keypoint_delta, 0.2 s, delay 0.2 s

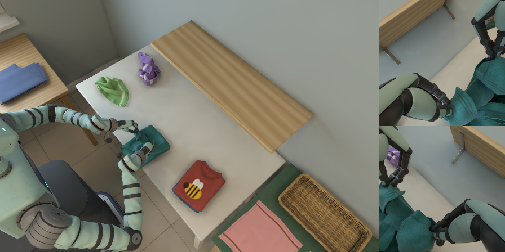R -190 1168 564, 7 94 33, 60 -31 74, 0, tips 12 40 104, 18 45 106, 4 32 100. L -275 1170 667, 34 94 2, -82 31 -48, 0, tips 14 -36 105, 18 -48 105, 3 -43 105. Base. Camera 1276, 0 86 51, 100 0 0

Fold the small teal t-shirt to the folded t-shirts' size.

R460549457533476549532467544t502517493i498482493m500504503 L457547473552477525547468525t501482492i499510496m500506497 B500500500
